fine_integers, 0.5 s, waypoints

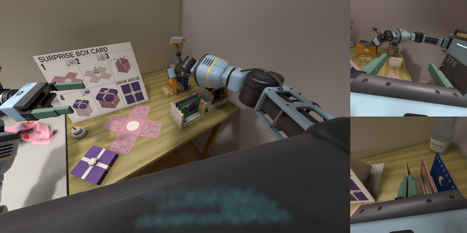R 760 -155 126, 77 25 -58, 31 -95 0, 2. L 425 199 296, 1 -100 -7, -100 -1 6, 110. Base. Camera 99 -19 516, 63 -16 -76, -25 -97 0
76014,-15500,12551,-26399,-4132,-13545,181,42470,19942,29604,12987,-12058,11353,11000,0,0,0

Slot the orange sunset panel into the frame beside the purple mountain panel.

74536,-15662,25923,-25800,-5513,-13188,0,42474,19944,29604,12990,-12057,11354,11000,7,-11,0
